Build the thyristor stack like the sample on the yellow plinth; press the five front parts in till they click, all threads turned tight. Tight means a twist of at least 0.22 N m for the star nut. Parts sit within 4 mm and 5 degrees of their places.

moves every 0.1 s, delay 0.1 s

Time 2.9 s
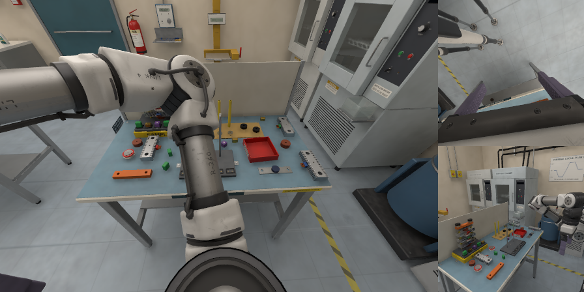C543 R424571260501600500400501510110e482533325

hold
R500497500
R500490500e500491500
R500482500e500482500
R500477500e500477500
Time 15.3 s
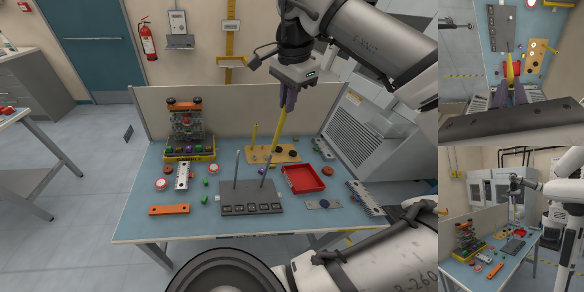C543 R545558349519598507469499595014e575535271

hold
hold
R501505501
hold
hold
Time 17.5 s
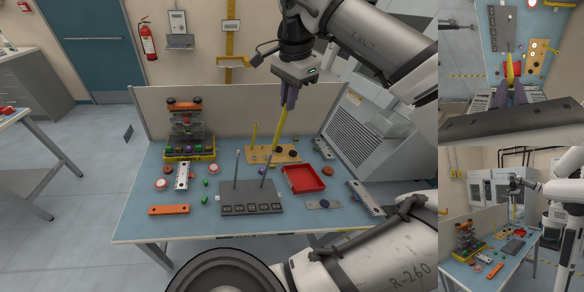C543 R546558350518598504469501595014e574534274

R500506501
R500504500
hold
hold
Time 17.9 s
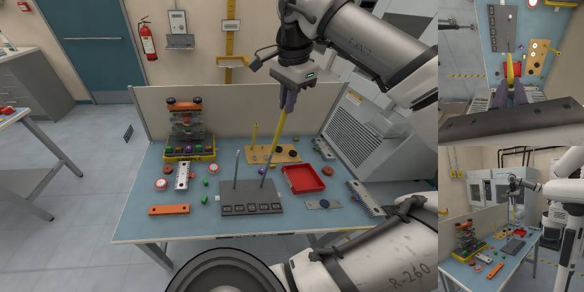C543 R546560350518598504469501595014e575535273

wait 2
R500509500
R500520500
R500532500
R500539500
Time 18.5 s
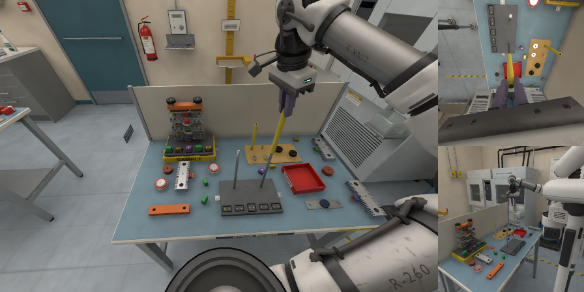C543 R546564350518598504469502595014e576537273

R500542499
R500543499
R500543499
R499543499
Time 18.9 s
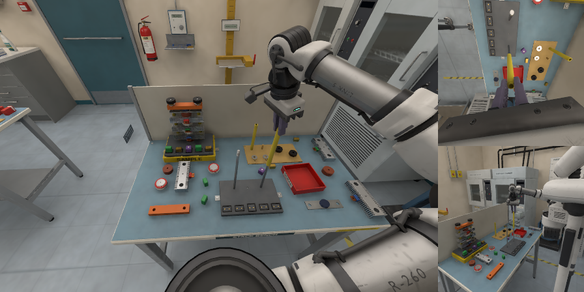C543 R546582350518598505469501595014e580545272

R499543499
R500543498
R500543498
R499541498
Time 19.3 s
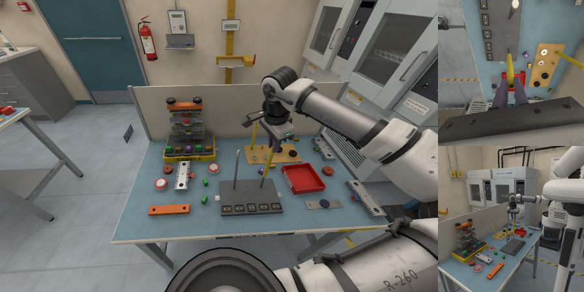C544 R546600350519598505469501595014e583553271

R499535498499500501500
R499527497
R499518497
R499510497
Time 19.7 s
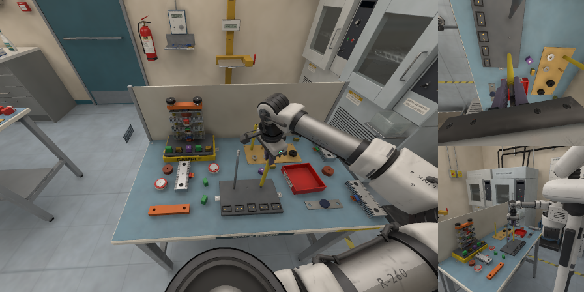C544 R546615350518598505469501595014e585561271

R499505497
R499504498
hold
hold
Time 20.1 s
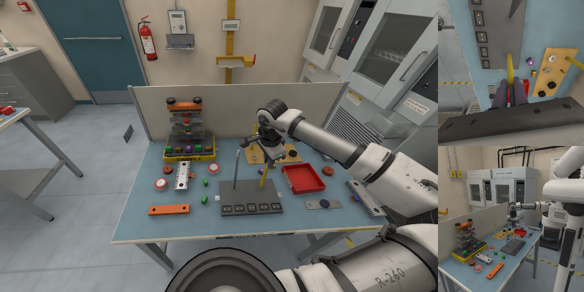C544 R546619350518598505469501595014e585562272

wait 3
R499500497499501501511
hold
hold
R499499498
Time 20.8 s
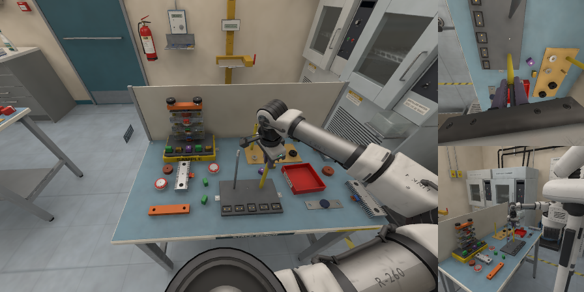C544 R545619350518598505469501595022e585562272

R500498500500500500500
hold
hold
hold
R500489500500500500511
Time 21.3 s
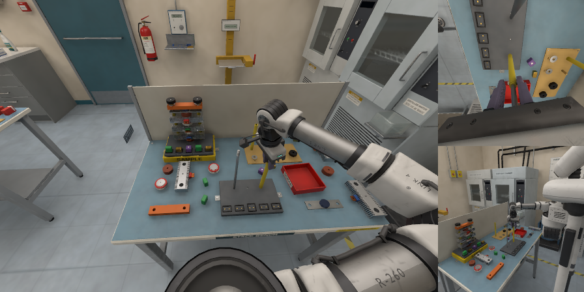C543 R545618349518598505470501595025e585562272

R500475500
R500459500
R500447501
R499444507
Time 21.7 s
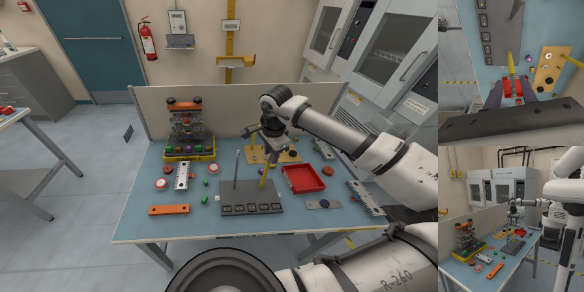C543 R545606350518598505470501595036e584557271

R499450515500502501500
R499468531500504503500
R499487546500505504500
R499504557500507505500
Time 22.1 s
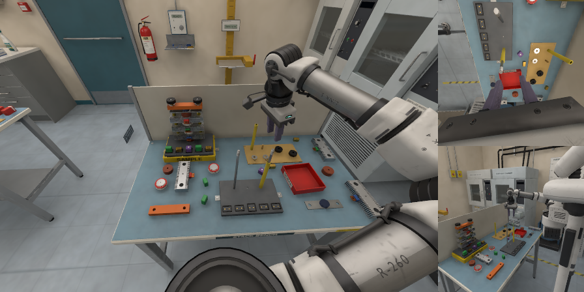C543 R545588359515599504473500596036e580548277

R500513562500508505500
R500517564500508505500
R499518564500507505500
R499520564501507505500
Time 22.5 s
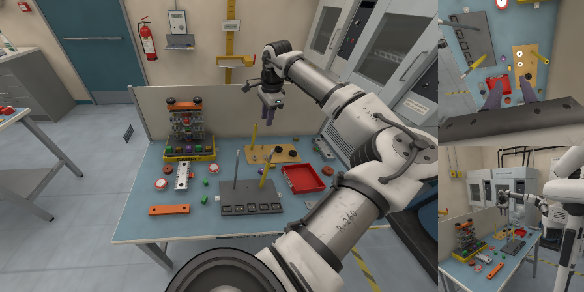C543 R545593384507600501484500599036e571551297

R499522562501507505500
R500531551500506504500
R500538537500505503500
R501535520
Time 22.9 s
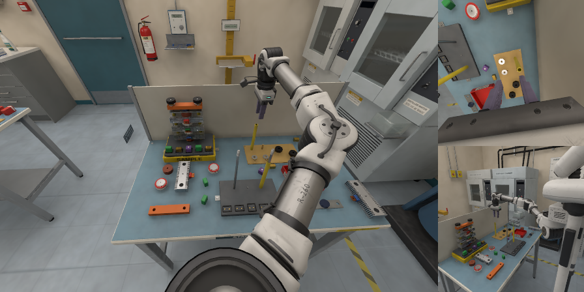C544 R544604407500600499493501600036e556558317

R501527508
R501515502
hold
hold
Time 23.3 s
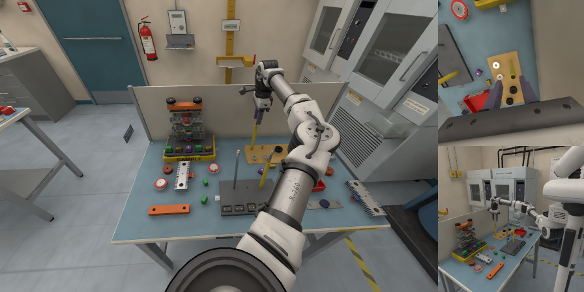C543 R544613411500600500495500600036e552564321

hold
hold
R501506502
R502512503
R502518503
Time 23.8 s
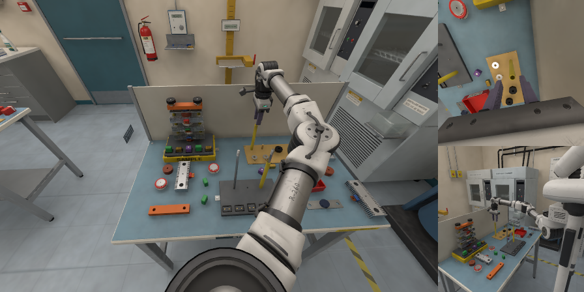C543 R544615411500600500495500600036e552565321

R501520502
R500517501
R500511500
R500506500
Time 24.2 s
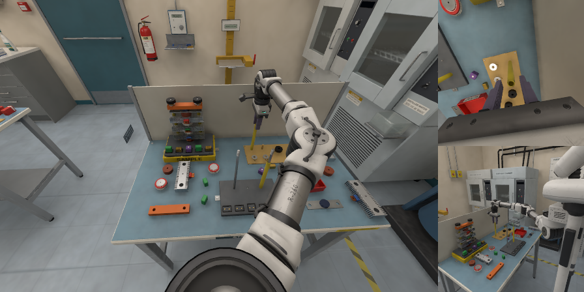C543 R545622412500600500495500600036e553569322

hold
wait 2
R500499500500500500471
hold
hold
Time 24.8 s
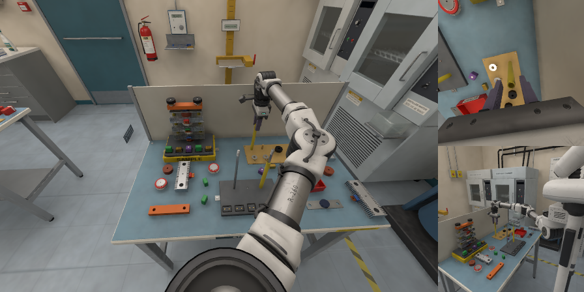C543 R545623412500600500495500600036e553569321

hold
hold
hold
R500494500
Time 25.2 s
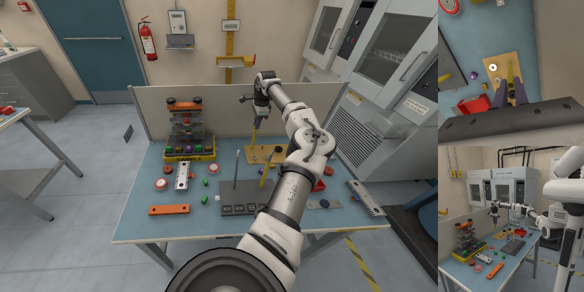C543 R545623412500600500495500600015e553569322

R500484500
R499468499
R499453498
R497443493
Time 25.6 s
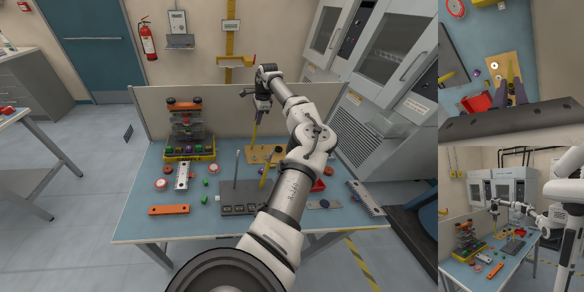C544 R545614412500600500495500600015e552566322

R493442484
R488446473
R483454462
R479462454
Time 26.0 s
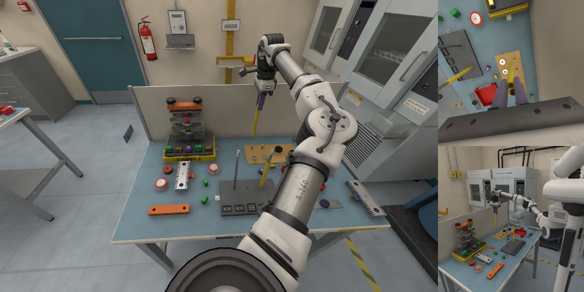C543 R541590404500600501495499600015e553554317

R477468449499500500500
R476471448
R476471447
R476471448
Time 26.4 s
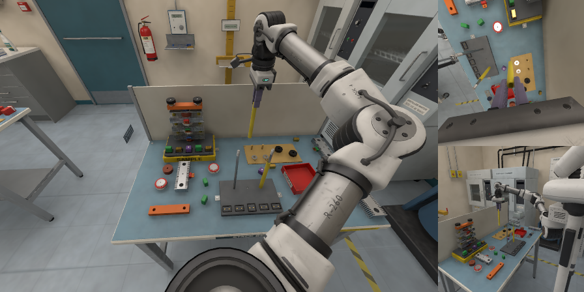C543 R532575383501600501495499600015e563545304

R476471448
R476471449
R478472452
R482478461498500501500
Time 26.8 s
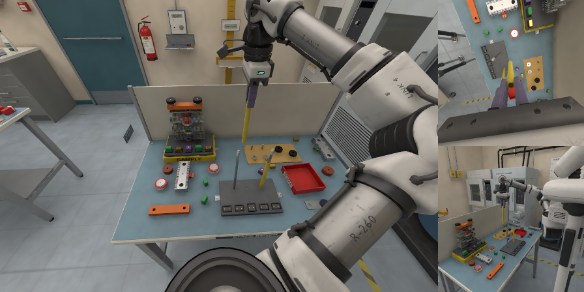C543 R522562361501600501495499600015e567537291

R487485472
R492491484
hold
hold
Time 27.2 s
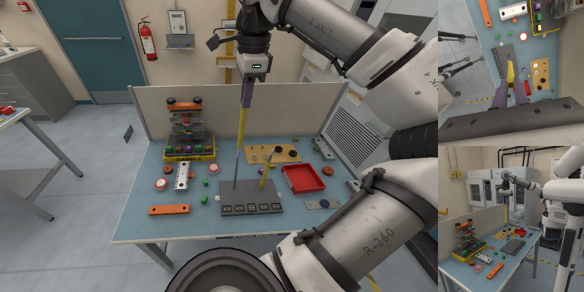C543 R517556351500600500495500600015e568533286

hold
hold
R500500500
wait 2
R499503497
R498505494500500499500
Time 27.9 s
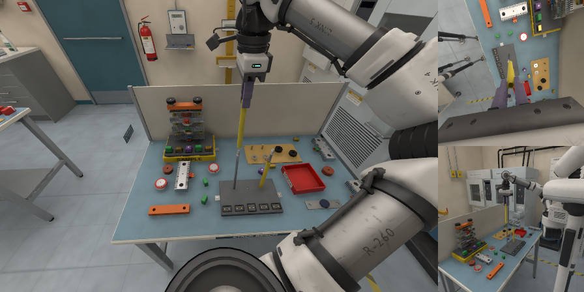C543 R517556351500600500495500600015e568533286

R498506495
R499506498
R500507500
R500506500
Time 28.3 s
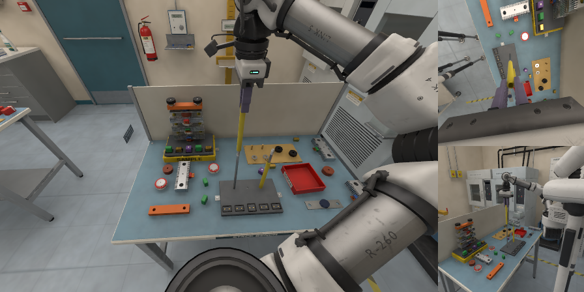C543 R516559349501600500495500600015e569534285

R500504500
hold
hold
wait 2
R500509500
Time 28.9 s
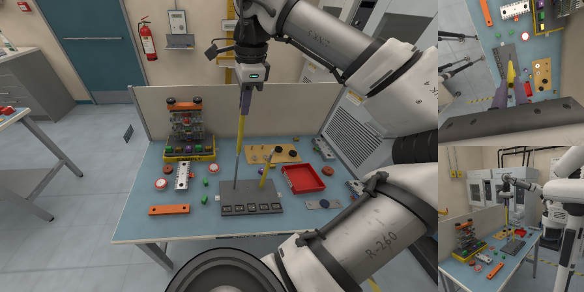C543 R516560349501600500495500600015e570535285

R500520500
R501531499
R501538499
R501542499
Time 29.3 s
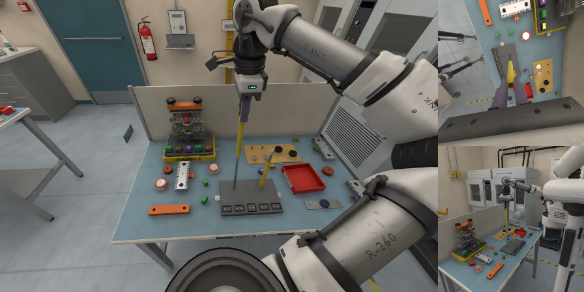C543 R516568349501600500495500600015e572538285

R500543500
R500543500
R500543499500500501500
R500543499
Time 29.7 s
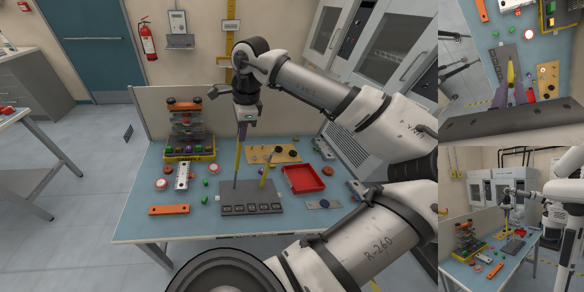C543 R516586349501600500495500600015e576547284

R500543499
R500542499
R501541499
R500535498
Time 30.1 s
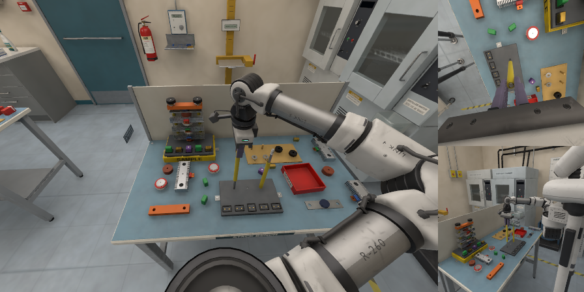C543 R516605349500600501495499600015e579556284

R500527498
R501517498
R500510498
R500506498
